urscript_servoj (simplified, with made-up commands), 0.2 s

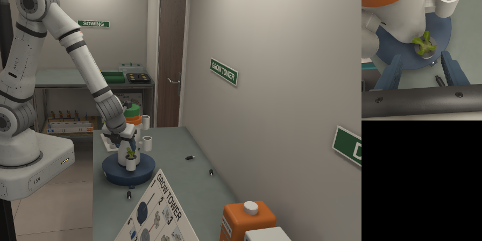R joints -8 14 136 56 40 51, 408 168 983, -1 53 -85, 100 1 -1, 55. Torso joints 527. Base. Camera 899 -809 1509, -26 90 -36, 95 30 6
servoj([-0.1393, 0.2529, 2.3710, 0.9692, 0.6954, 0.8841])
rq_move(127)
set_torso([0.527])
set_base([0.000, 0.000, 0.0000])

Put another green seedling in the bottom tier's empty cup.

servoj([-0.1013, 0.1025, 2.3986, 0.7431, 0.8046, 1.1473])
